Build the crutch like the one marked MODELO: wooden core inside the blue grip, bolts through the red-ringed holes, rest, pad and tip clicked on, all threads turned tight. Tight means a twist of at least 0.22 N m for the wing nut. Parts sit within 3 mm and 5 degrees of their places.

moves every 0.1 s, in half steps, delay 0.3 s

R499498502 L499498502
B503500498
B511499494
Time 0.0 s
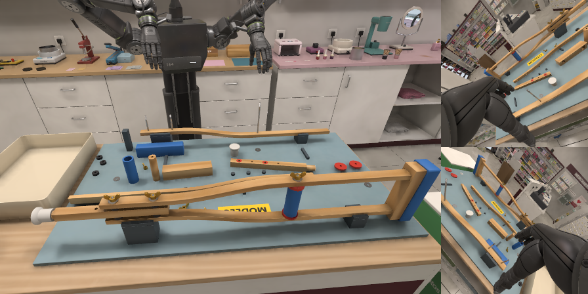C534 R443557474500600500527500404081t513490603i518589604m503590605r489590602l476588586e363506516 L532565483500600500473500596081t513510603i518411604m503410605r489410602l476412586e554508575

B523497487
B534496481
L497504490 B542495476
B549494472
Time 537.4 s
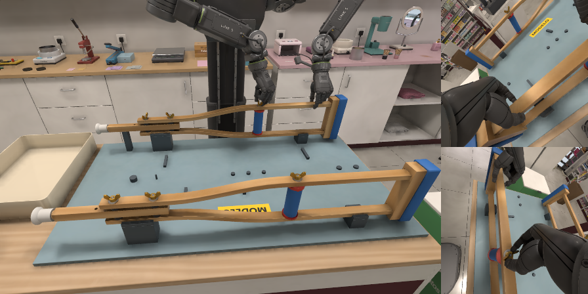C534 R535589458477595522569532435007t512525604i513553605m506537563r492534555l482533550e460509455 L586594462498598521492479598011t513477605i513445605m506462553r491464547l481465543e621484499

R493498502500606500500e552466508
R493498502500590500500e548462509
R495498502500558500500 Lt500491498i501509497
Lt500494498i501506498
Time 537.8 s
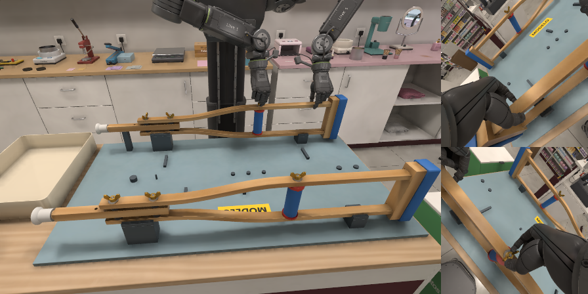C534 R535589458494595531518531407007t512525605i513553605m506537563r492534555l482533550e464509455 L586594462498598521492479598011t513477605i513445605m506462553r491464547l481465543e621484499

Rt502502500 Lt499496499i500505499m500500501r500501501l501500501
Lt500496499i500504499m500501502r500501502l501501502
Ri500499500 Lt500496499i500503499m500501503
Lt500497499m500501503r500501503l500501502
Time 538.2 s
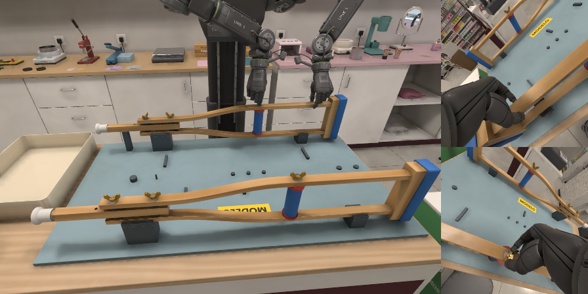C534 R535589458507595531480531407008t512525605i513554605m506537563r491534555l482533550e470504456 L586594462498598521492479598008t513475604i513447605m506462553r491464547l481465543e621484499

Li500503499m500500503l500501502
Rt503502500 Lt500493499i501507499r500501502l500500502
R499498502 Lt501487497i502512497
Rt503502499 Lt501480494i503519494m500500499r500500499l500499499
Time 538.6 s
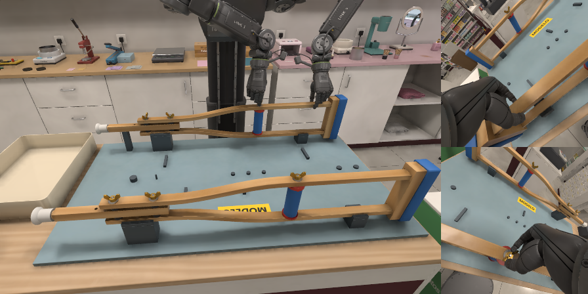C534 R535589458507595531479531407008t512525605i513553606m506537563r491534555l482533550e470504456 L586594462498598521492479598011t513478605i513445605m506463556r491465550l482466545e621484499

Lm500500497r500500498
Lt501486496i502514496l501499498
Lt501489497i502511497m500500498r500499498
Ri500498499 Lt500491498i501509498m500499498l500499498
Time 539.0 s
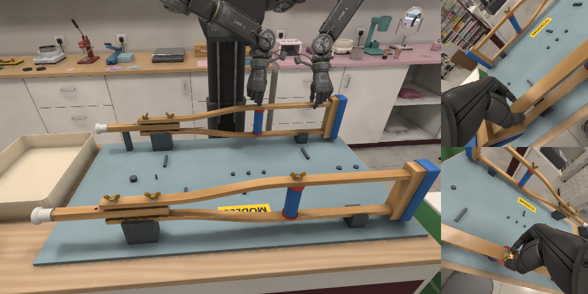C534 R535588458507595531479531407007t512525605i513553606m506537563r491534555l482533550e470504456 L586594462498598521492479598010t513477605i513445605m506463557r491466551l482466546e621484499

R499498502500494500500t503500500i500501499 Lt500494499i501506499m500499500l500500499
R501494503500458500500 Lt500495499m500500501l500501501
R504490501500412500500t503499500i499502500 Lt500495499i501505499m500501503r500500502
R504486501500374500500i500502500e460498494 Lt500496499m500501503r500501503l500501502
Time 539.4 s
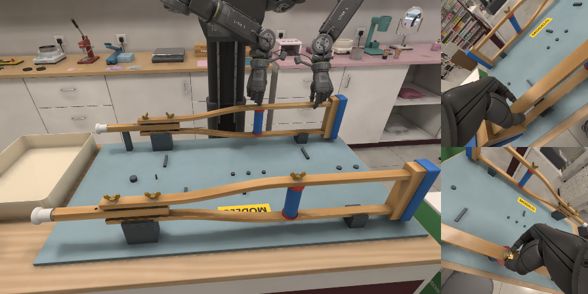C534 R535589458507595531480531407007t512525604i513553605m506537563r491534555l482533550e470504456 L586594462498598521492479598011t512478605i513445606m506463554r492465549l482465544e621484499

R503486503500358500500 Li500504499m500500503l500501502
R502484505500354500500t498499500i500501500 Lm500500503r500501502l501501502
R502484507501354498500 Li500503499r500500502l501500502
R501484509501354498500 Lt500494499i501505499
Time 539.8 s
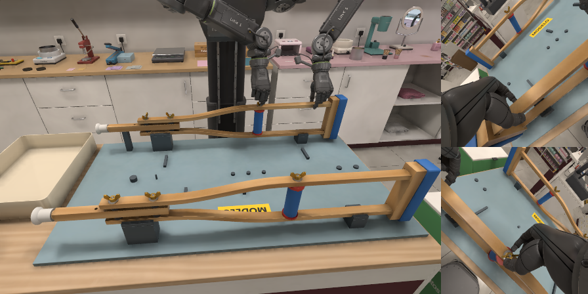C534 R535587458490595530527532409009t515524604i513555605m506537563r491534555l482533550e467503456 L586594462498598521492479598012t513478605i513445606m506464557r492465551l482466545e621484499

R501484509501354498500 Lt500491498i501508498m499500500r500499500
R499488508501354498500 Lt501488497i502512497m500500498r500500498l500500498
R499492508501354498500t500502500 Lt501487496i502513496m500500497
R497498509501354498500m500500499e504546499 Lt501487497r500500498
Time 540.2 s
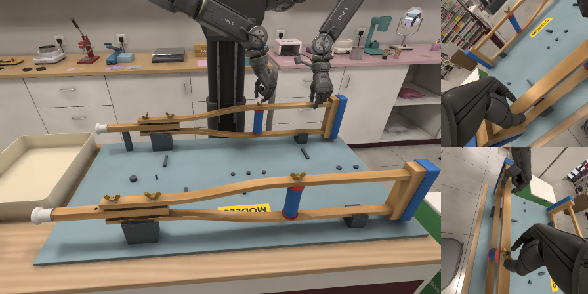C534 R535585458471595513586532461010t513524604i513556605m506537563r491534555l482533550e461502455 L586594462498598521492479598011t513478605i513444605m506464559r492466553l482467548e621484499

R495500509501352498500t500503500i500499500m500500498r500500499l501500499e515544499 Lt500488497i501512497m500500497r500500498l500499498
R492500510501352498500t499501500i500497500m499500500r500500501l501500500e527540501 Lt501485496i502514496r500500498
R493498508501352498500t499502500i500498500m499500500r500499500e533534503 Lt501486496m500500498r500500498l500499498
R492502505500352500500t500499500i500500501m500500501r500500501e543526505 Lt501488497i502512497m500499498r500499498
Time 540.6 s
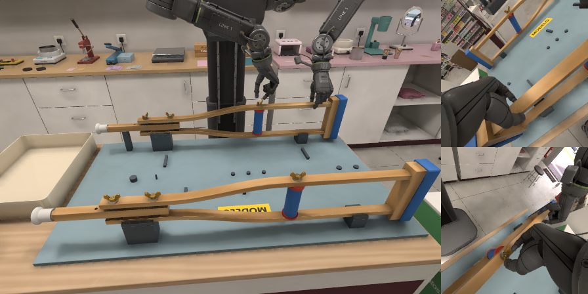C534 R535584458471595487586532539009t513525604i513556605m506537562r491534555l482533550e459507455 L586594462498598521492479598011t513478605i513445605m506463556r492465551l482467546e621484499

R492506504500358500500t500502500i500499500e547514506 Lt500490498i501510498l500499499
R492514504500396500500t500499500i500499500 Lt500491498i501509498
R495520502500442500500 Lt500493498i501507498m500500501
R497522503 Lt500494499i501506499m500500502r500500501l501501501
